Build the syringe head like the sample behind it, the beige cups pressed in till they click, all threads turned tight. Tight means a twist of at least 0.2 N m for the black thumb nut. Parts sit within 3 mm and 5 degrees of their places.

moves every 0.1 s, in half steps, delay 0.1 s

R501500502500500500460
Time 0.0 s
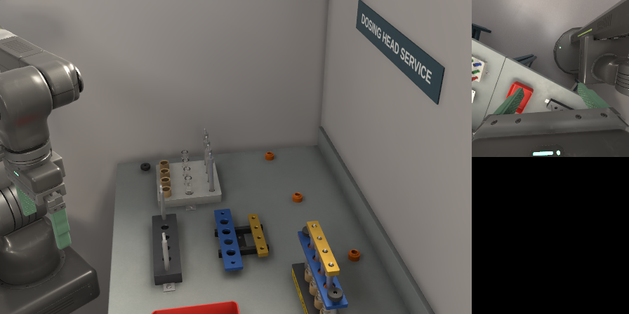C532 R422644430500600500432500573110e369571505

R504500511500500500460
R509502524500500500460
R519506549500496500460
R531512576500492500460
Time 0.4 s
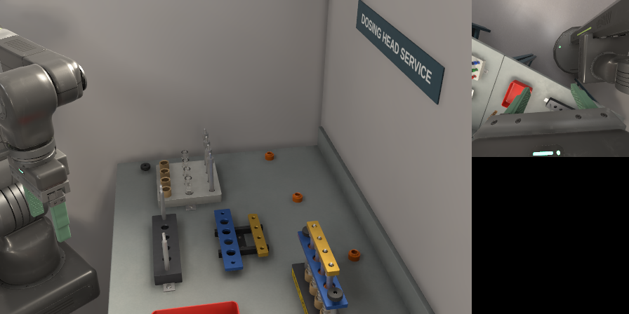C532 R423645433500600500431500573072e368571505

R538514595500484500467
R539516603500474500500
R540518605500470500500
R539520607502468499500
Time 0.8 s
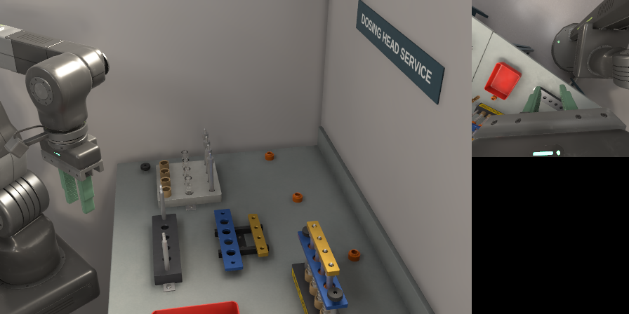C532 R431648453499600499422500562037e359572507

R539520607501466497500
R537520608502466499500
R536522606502466499500
R536524606502466499500
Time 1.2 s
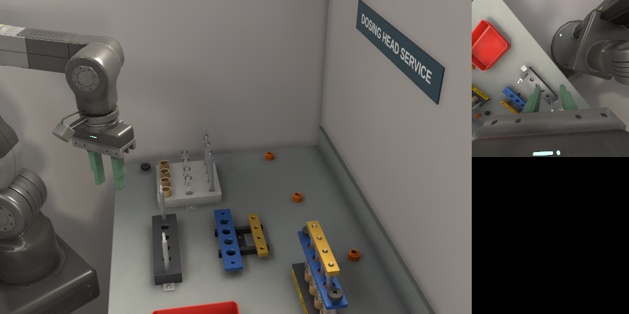C532 R439652476500600499409500541037e353573501

R533526607502468499500
R533526609502468499500
R531528608502466499500
R530530606502466499500
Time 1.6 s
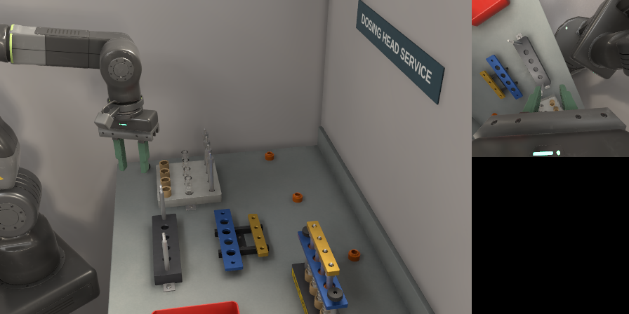C532 R447658498500600499402500518037e358572495

R528534607502466499500
R528536607502466499500
R525542600502472499500
R522548590502478499500
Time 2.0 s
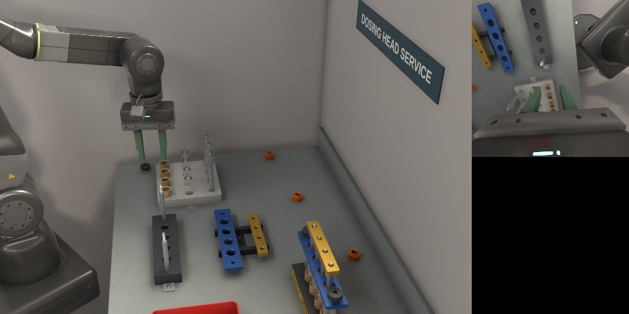C532 R452665521500600499400500493037e370570495

R515552567502486499500
R509554540
R504546516
R501534504
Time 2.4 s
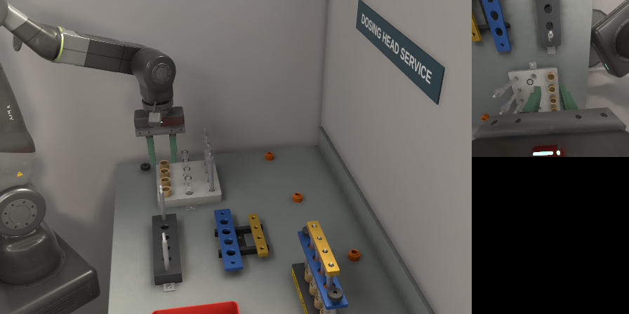C532 R455677533500600499401500485037e381570502

R500518500
R500506500
hold
hold
R497512499
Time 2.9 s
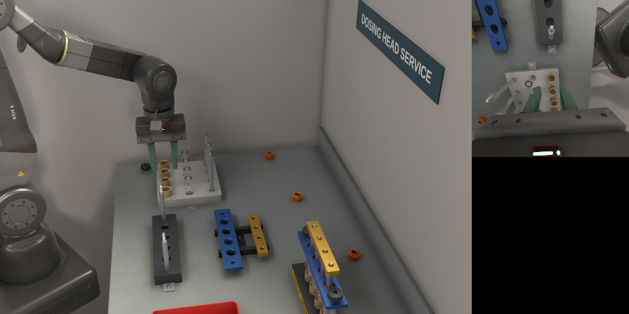C532 R455680533500600500401500485037e384571504

R497526497500498500500
R497544497
R499558496
R499558496
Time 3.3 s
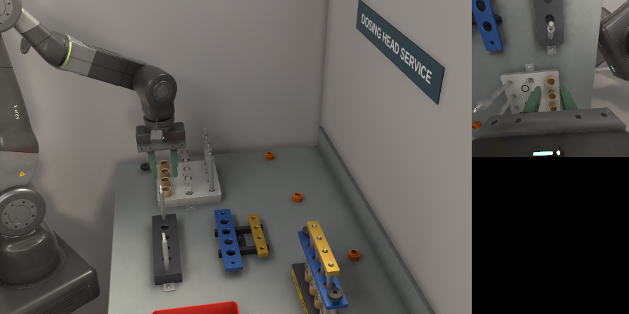C532 R455687532500600500401500485037e386571506

R499548498
R498534501
R498520501
R498508501
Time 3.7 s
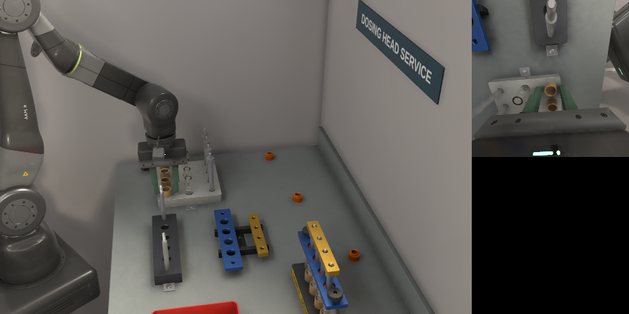C532 R455697532500600500401500485037e393572510

hold
R500500500
R500500500500500500463
hold
hold
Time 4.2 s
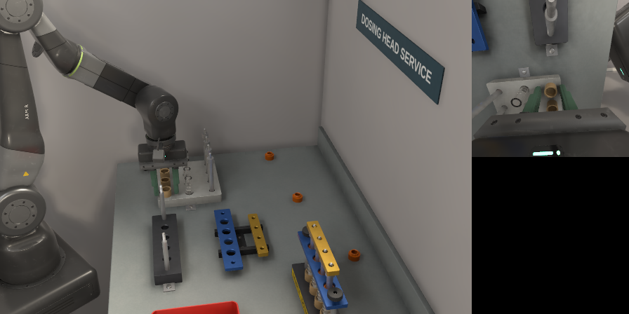C532 R455697532500600500401500484037e394573511

hold
hold
hold
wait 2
R499486498
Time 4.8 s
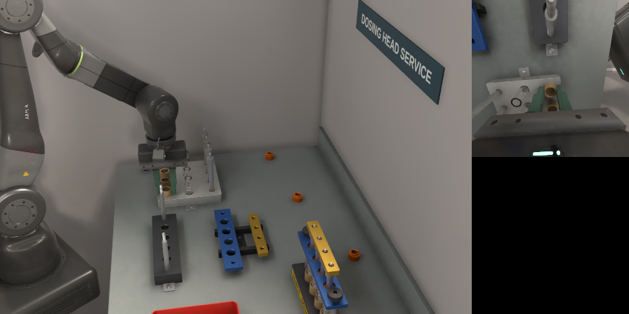C532 R455697532500600500401500485024e394573511

R499468498
R499440492
R500420483
R502410465
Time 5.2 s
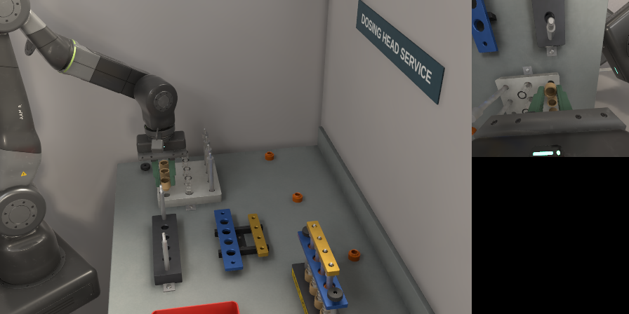C532 R455688531501600500401501484024e389571507

R504412449
R506420431
R506434421
R508456414
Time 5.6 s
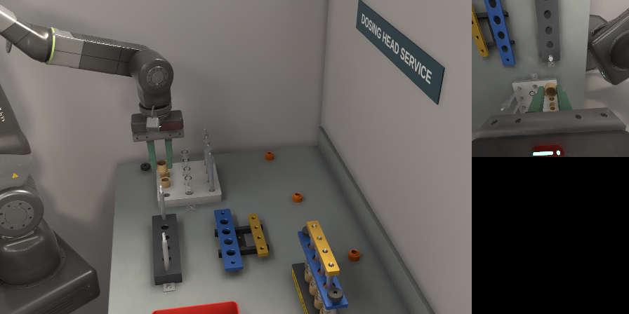C532 R456670519500600501401501484024e377570499

R508482415
R508518426
R506550444
R504578466
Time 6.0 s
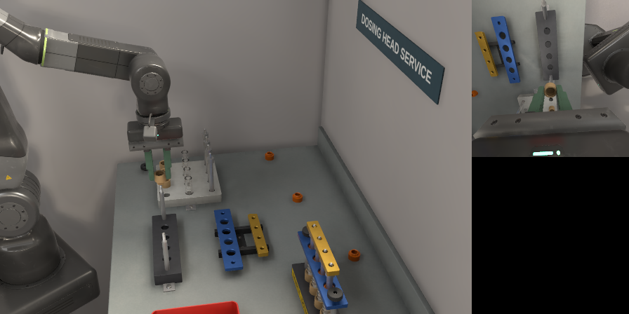C532 R457669502500600501401500485024e374570498

R501590485
R499582496
R498566501
R498544501
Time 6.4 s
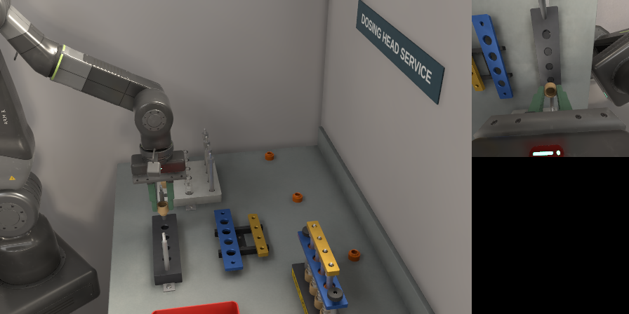C532 R458687499500600500401500484024e384571500

R500526500
R500512500
hold
hold
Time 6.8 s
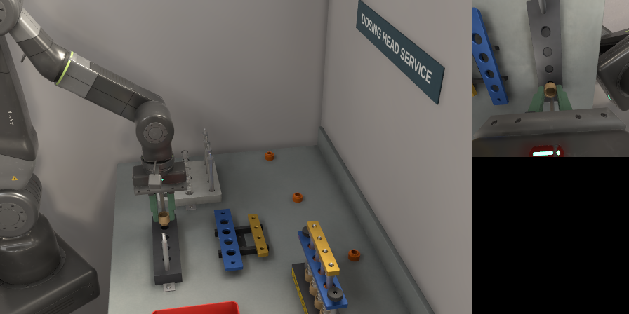C532 R458692499500600500401500484024e389571501

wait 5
R498504501
R498508501
R498512501
R498514501
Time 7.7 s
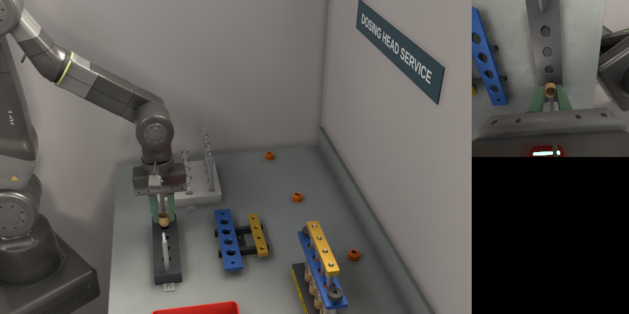C532 R458693499500600500401500485024e390571501

R498518501
R498522501
R498520501
R499518503
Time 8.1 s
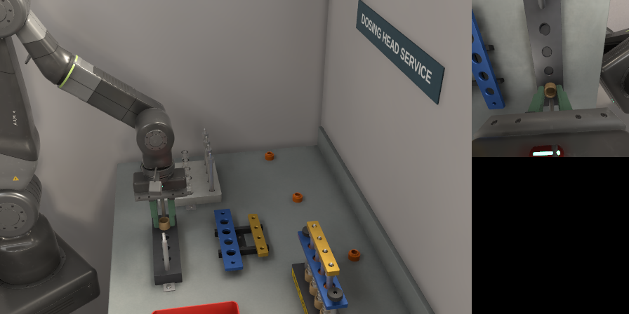C532 R458696499500600500401500484024e393572502

R499520503
hold
hold
R499510503
R498502501501500502514
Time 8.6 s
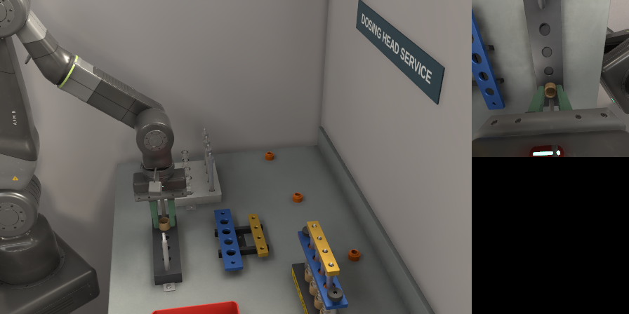C532 R458696499501600500401501485024e393572502

R498500501
hold
hold
R501496502
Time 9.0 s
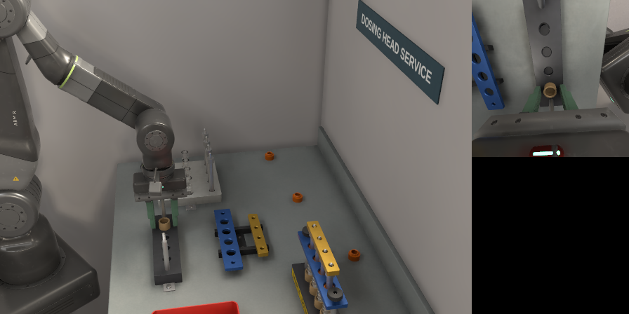C532 R458696499500600500401500485038e393572502

R501486502
R498470501
R498444501
R499420503
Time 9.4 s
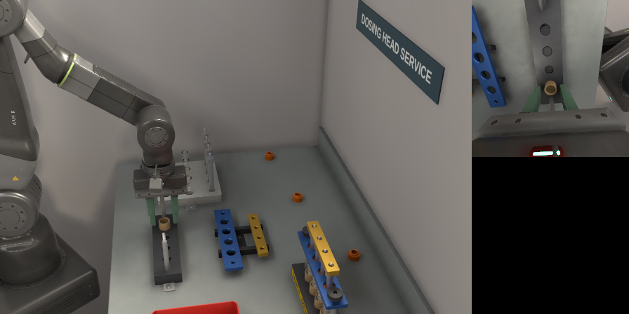C532 R458693499500600500401500485038e390571502

R498408511
R495410527
R494430552
R493456571
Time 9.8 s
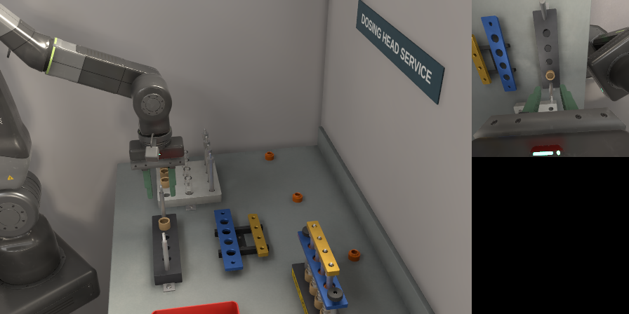C532 R457675502500600500401500485038e377570499

R490488587
R488514597
R488534599
R489546594
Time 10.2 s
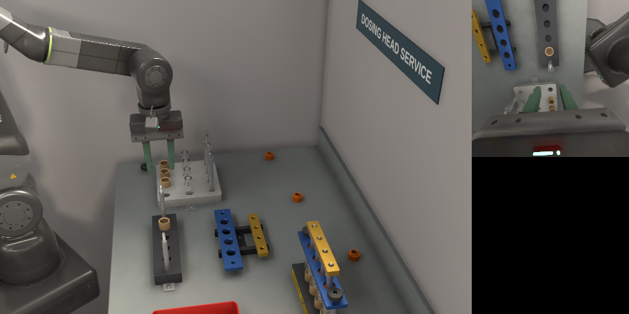C532 R455671519500600499401500485038e376570499

R490556585
R492562574
R493560554
R494554534
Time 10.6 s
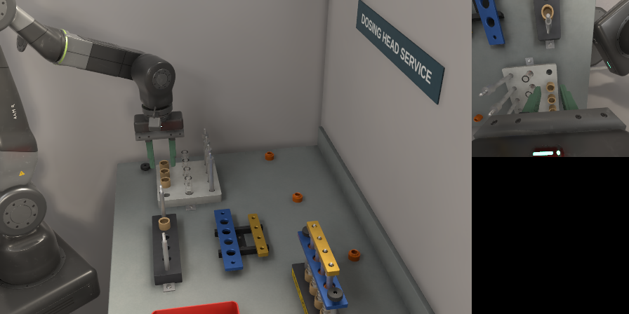C532 R454682538500600499401500485038e385571505

R498540516
R500526504
hold
hold
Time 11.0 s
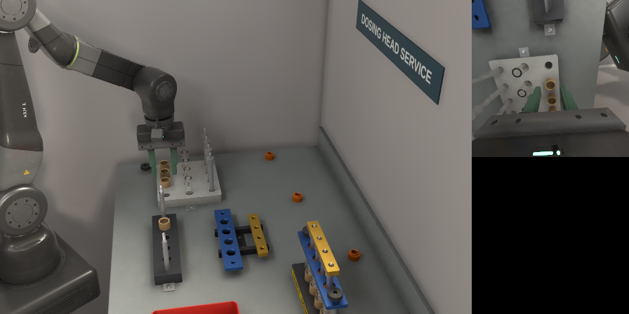C532 R453691543500600500401500485038e391572511

R499500498
hold
R500502500
R500506500
R499514498
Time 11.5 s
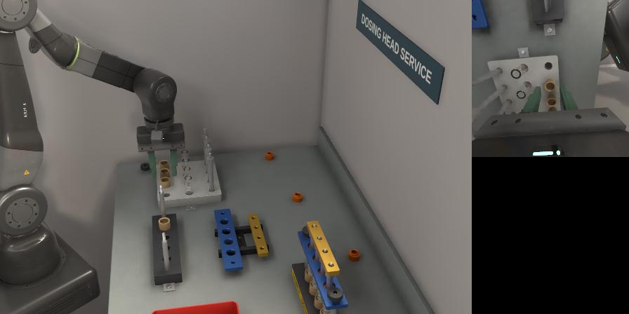C532 R453691542500600500401500485038e391572511

R499522498
R500524500
R500520500
R497512499
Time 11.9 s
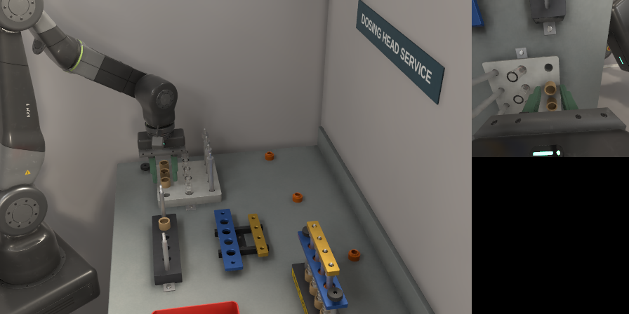C532 R453695542500600500401500485038e393573513

R497506499
hold
R500500500
R500498500500500500462
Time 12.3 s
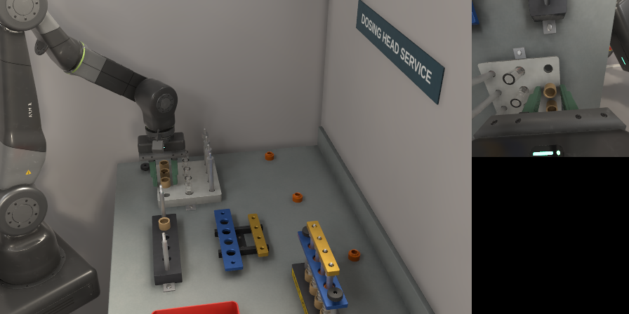C532 R453697542500600500401500485038e394573514

hold
hold
hold
hold
hold
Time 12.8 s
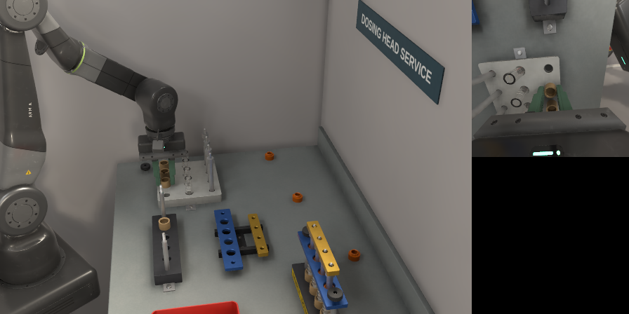C532 R453697542500600500401500485024e394573514

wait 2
R500486500
R499470498
R500444489
R501424476
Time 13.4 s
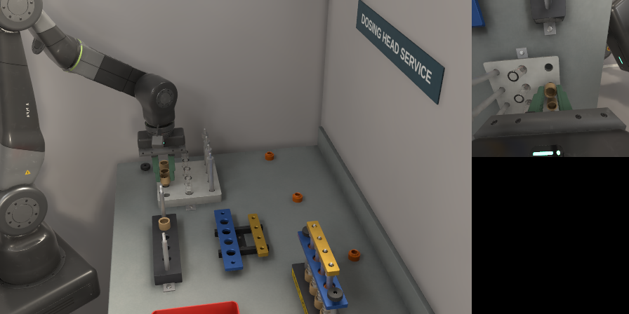C532 R453693542500600500401500485024e393573512

R504416455
R506422438
R507430422
R508438415
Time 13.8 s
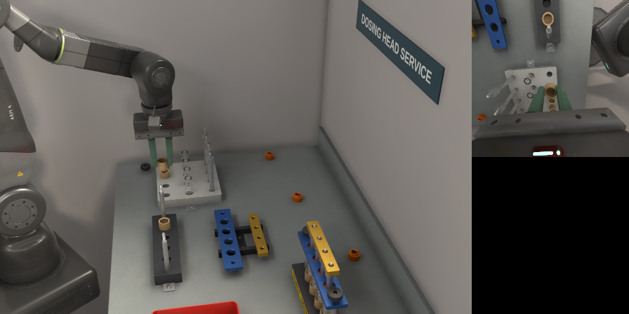C532 R454676531500600501401500485024e382571503

R510450408
R512464403
R513482399
R513500399
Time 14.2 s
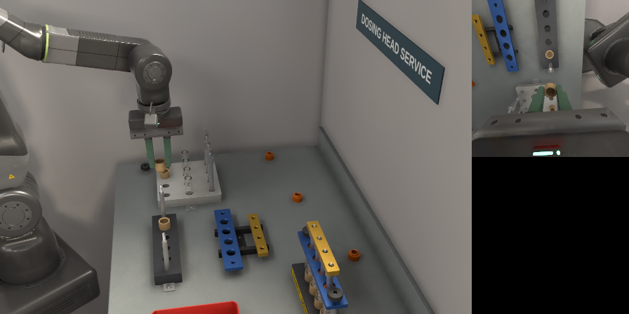C532 R456666511500600501401500485024e374570497

R512528408
R511556421
R507578446
R505588468
